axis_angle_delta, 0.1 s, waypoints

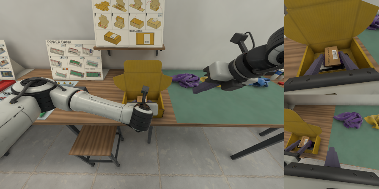R 472 -240 179, 50 16 -85, 2 -99 -17, 0. L 521 0 49, 80 -1 -60, -1 -100 0, 72. Base. Head 0 43. Camera 153 0 452, 73 0 -68, 0 -100 0

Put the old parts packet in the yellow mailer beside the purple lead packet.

right position: -0.1 -0.1 0.0
left position: 0.1 0.0 0.0; rotation: 0.05 0.43 0.90 0.6; gripper: 7.7
base: 0.0 0.0 0.0
